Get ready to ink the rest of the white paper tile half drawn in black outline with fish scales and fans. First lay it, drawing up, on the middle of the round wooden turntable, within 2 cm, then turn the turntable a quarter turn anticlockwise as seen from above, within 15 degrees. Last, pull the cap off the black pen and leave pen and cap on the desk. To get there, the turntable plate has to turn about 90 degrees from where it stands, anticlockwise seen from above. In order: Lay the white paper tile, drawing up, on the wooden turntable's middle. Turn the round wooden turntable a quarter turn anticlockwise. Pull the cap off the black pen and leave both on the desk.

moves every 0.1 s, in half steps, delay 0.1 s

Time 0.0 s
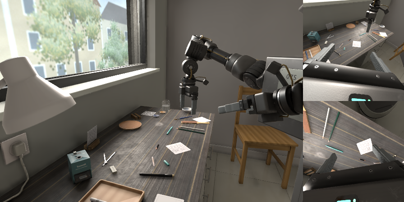C515 R544572477500600500529500404110e565492532 L560542385453541578588515545110e598481276

hold
R500496500 L500496500
R500486500e500486500 L500486500e500486500
R500472500e500472500 L500472500e500472500
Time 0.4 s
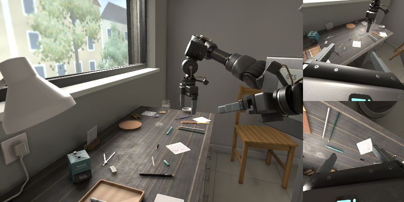C515 R544572477500600500529500404110e565492532 L560542385453541578588515545110e598481276

R500458500e500458500 L500458500e500458500
R502448499e502452499 L502448499e504448500
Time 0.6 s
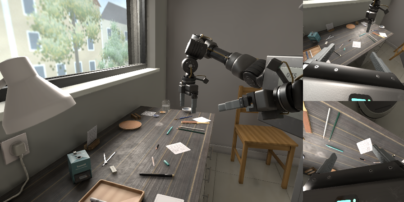C515 R543570477500600500529500404110e565489532 L560539385453541578588515545110e598478276

R500442500e503448501 L500442500e507444501
R500446500e503452501 L500446500e504448500
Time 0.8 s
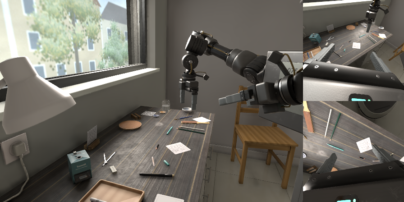C515 R544565477500600500529500404110e565485532 L560535385453541578588515545110e599474276

R500452500e500454500 L500452500e500452500
R500454500e500454500 L500454500e498454501
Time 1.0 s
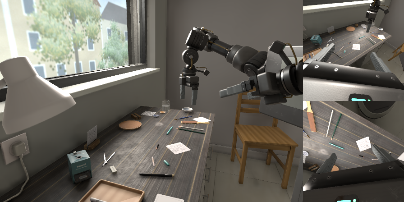C515 R544559477500600500529500404110e566480532 L560529385453541578588515545110e599468276

R500456500e500454500 L500456500e498454501
R500454500e500454500 L500454500e500454500
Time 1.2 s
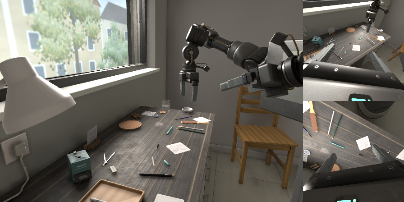C515 R544555477500600500529500404110e566476532 L560525385453541578588515545110e599464276

R502454499e500454500 L502454499e500456500
R502456499e500454500 L502456499e499456498
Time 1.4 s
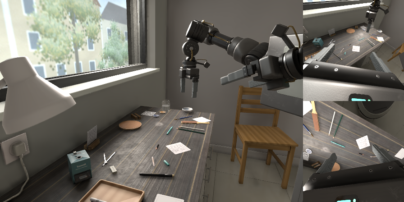C515 R543551477500600500529500404110e566471532 L560520385453541578588515545110e599459276

R500456500e500454500 L500456500e498456501
R500456500e500456500 L500456500e498456501
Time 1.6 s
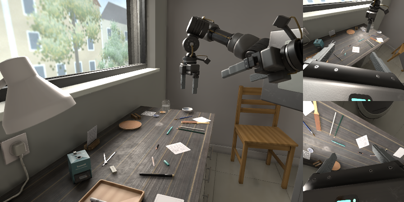C515 R544547477500600500529500404110e566467532 L560517385453541578588515545110e599455276

R500454500e500456500 L500456500e498456501
R500458500e498456501 L500458500e497458499
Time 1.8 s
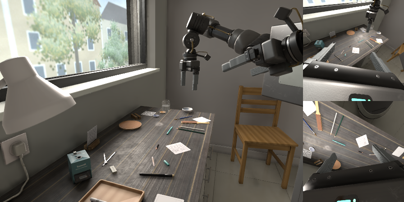C515 R544542477500600500529500404110e566462532 L560512385453541578588515545110e599451276

R500464500e497458499 L500464500e492464498
R500478500e497472499 L500478500e493478499
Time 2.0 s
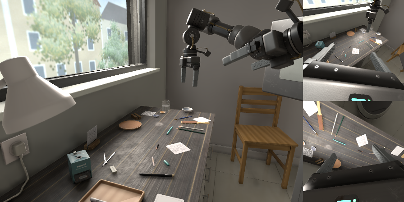C515 R544538477500600500529500404110e566458532 L560507385453541578588515545110e599446276

R500492500
hold
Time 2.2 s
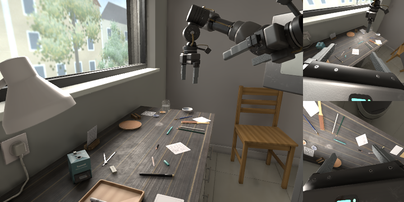C515 R544535477500600500529500404110e565454532 L560505385453541578588515545110e598444276

hold
hold
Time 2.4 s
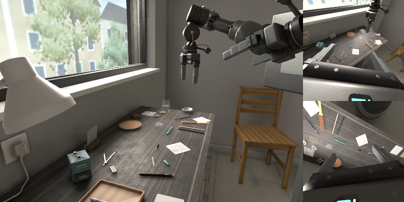C515 R544535477500600500529500404110e565455532 L560505385453541578588515545110e598444276

hold
R495504498501496502470
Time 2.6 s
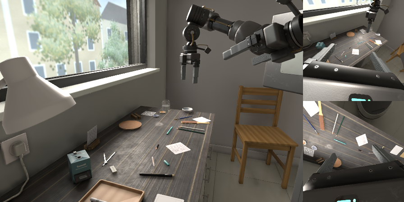C515 R544535477500600500529500404110e565455532 L560505385453541578588515545110e598444276

R485512497503488505500
R471524493505478509500
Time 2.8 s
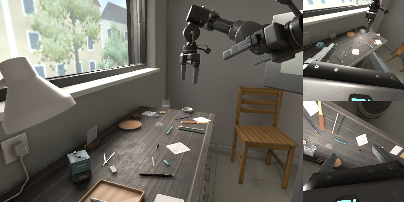C515 R543536477499600500530501405110e565455532 L560505385453541578588515545110e598444276

R459532490505470513500
R451540490507464517500
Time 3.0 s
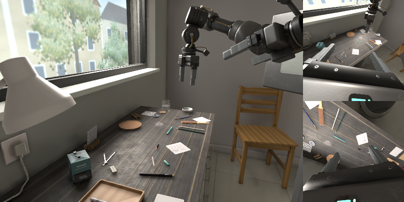C515 R540538476496600502538503407082e563455531 L560505385453541578588515545110e598444276

R449542489507462517500
R450542486508460519500
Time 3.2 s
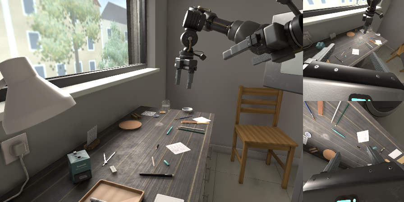C515 R535542475490599503549508413080e560456529 L560505385453541578588515545110e598444276

R450542486508462519500
R451542485508462519500e470518482
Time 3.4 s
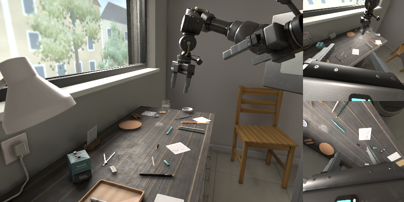C515 R530546474484599504559513420080e556457526 L560505385453541578588515545110e598444276

R454542486507462517500e474518482
R458542486507460517500e478530489
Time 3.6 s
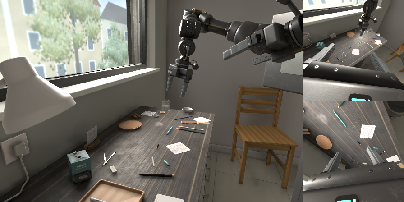C515 R525551472478597504568518429080e553459524 L560505385453541578588515545110e598444276

R463544486507460517500e481548499
R469544485505460518500
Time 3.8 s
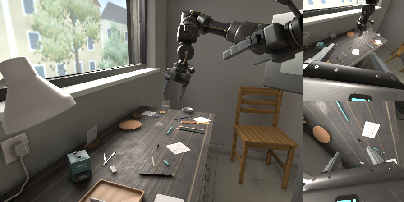C515 R521555471472596503576524439080e551461522 L560505385453541578588515545110e598444276

R473546483506462520500e487556505
R479546482508462519500e488556504
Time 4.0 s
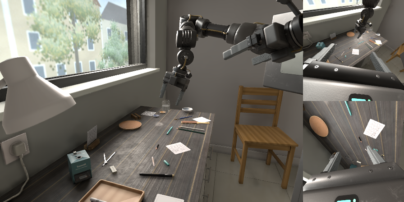C515 R518559469467594501582529450080e549467523 L560505385453541578588515545110e598444276

R487548480508462519500e492558506
R493546479507460517500e500564513
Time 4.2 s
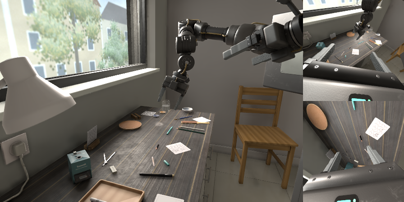C515 R516564468461592499585536462080e548472523 L560505385453541578588515545110e598444276

R499548478507460517500e507564517
R508550477507460517500
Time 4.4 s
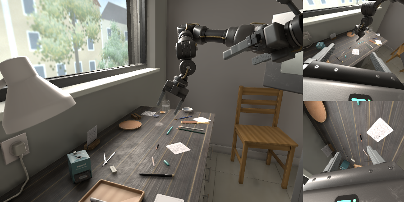C515 R516568465456590496587541474080e547478523 L560505385453541578588515545110e598443276

R516552475505460518500
R522554473505460518500
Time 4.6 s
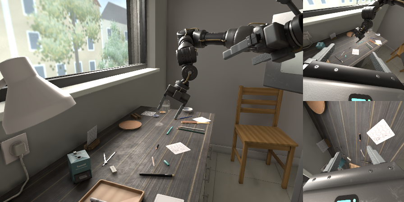C515 R516572464453588493588545484080e548484525 L560505385453541578588515545110e598444276

R524556473505460518500
R524560473507462517500
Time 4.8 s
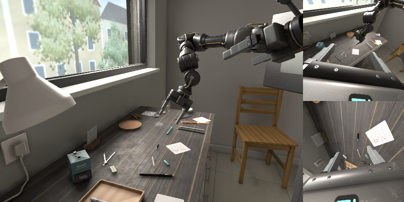C515 R519579461449585487586552499080e550489527 L560505385453541578588515545110e598444276

R520562474507462517500
R511566474507462517500
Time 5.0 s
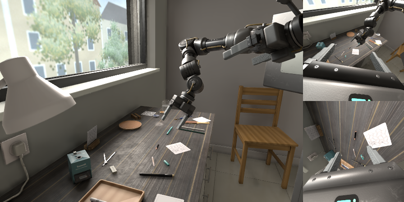C515 R521585458446582483582556511080e553496530 L560505385453541578588515545110e598444276

R504568478504464516500
R495564482503472514500
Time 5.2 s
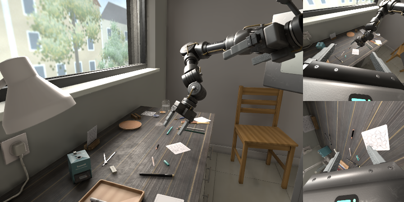C515 R522590456445581479578559520080e556503531 L560505385453541578588515545110e598444276

R490558485502478512500
R489542488502486508500e494532485
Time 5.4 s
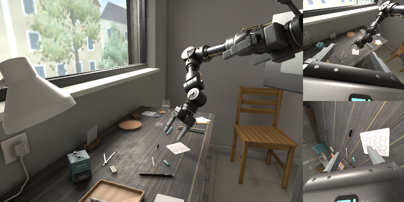C515 R521598454443578474572563530080e558509532 L560505385453541578588515545110e598444276

R493526490500492504500e492516489
R496512493
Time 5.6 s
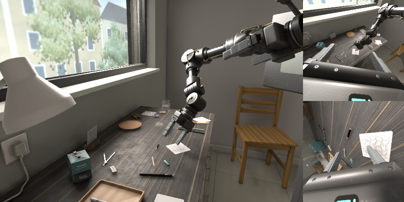C515 R520602453442577473569564534080e558512531 L560505385453541578588515545110e598444276

R498504496498498501500
hold
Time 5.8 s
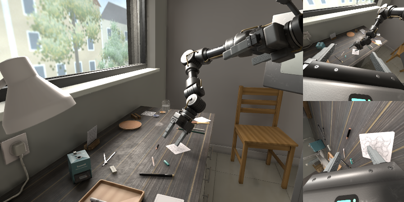C515 R520603453442577472569564534080e557513530 L560505385453541578588515545110e598444276

hold
hold
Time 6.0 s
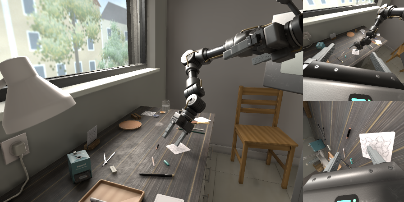C515 R520603453442576471568565534080e557513530 L560505385453541578588515545110e598444276

R502500499
R502502499
R502504499
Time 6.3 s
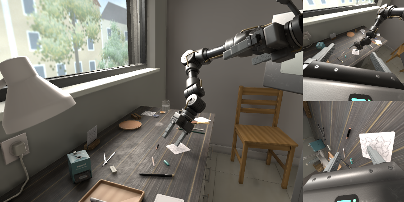C515 R520603453442576471568565534080e557513530 L560505385453541578588515545110e598444276

R502506499
R502506499
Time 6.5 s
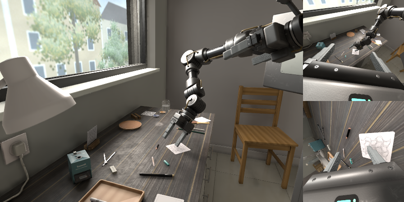C515 R520603453442576471568565534080e557514530 L560505385453541578588515545110e598444276

R502506499
R502506499
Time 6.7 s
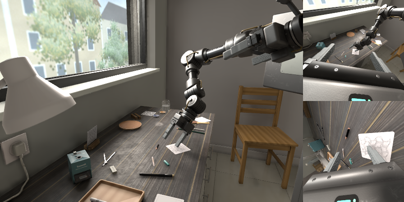C515 R520604453442576471568565534080e557514529 L560505385453541578588515545110e598444276

R502506499
R502506499
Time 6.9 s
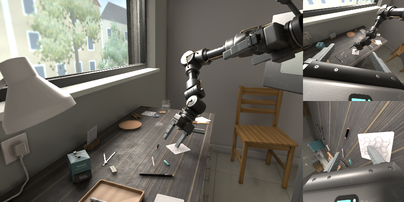C515 R520605453442576471568565534080e557514529 L560505385453541578588515545110e598444276

R500506500
R500506500
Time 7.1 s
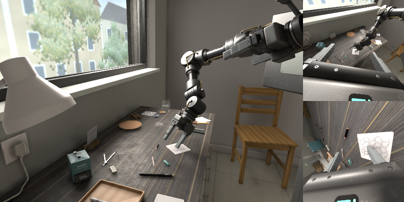C515 R520605453442576471568565534080e557515529 L560505385453541578588515545110e598444276

R500500500
hold
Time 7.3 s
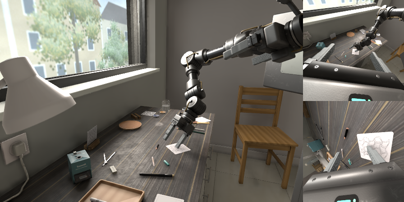C515 R520605453442576471568565534079e557515529 L560505385453541578588515545110e598444276

hold
hold
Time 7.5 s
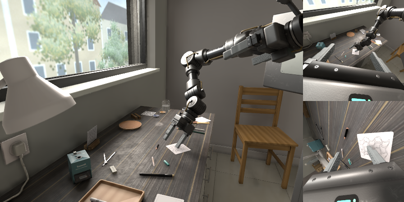C515 R521605452442576471568564534080e557515529 L560505385453541578588515545110e598444276

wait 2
R500504500
R500506500
R507506496
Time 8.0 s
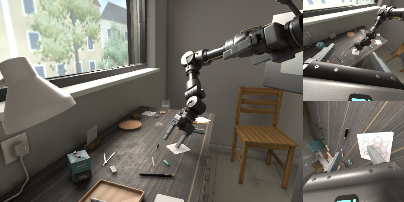C515 R521605453442576471568564534080e557515529 L560505385453541578588515545110e598444276

R519506492
R540506485499502498500
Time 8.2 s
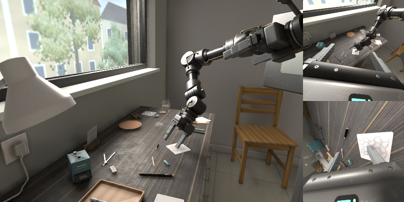C515 R521605453442576471568565534079e557515529 L560505385453541578588515545110e598444276

R558506478
R570506474500504500500
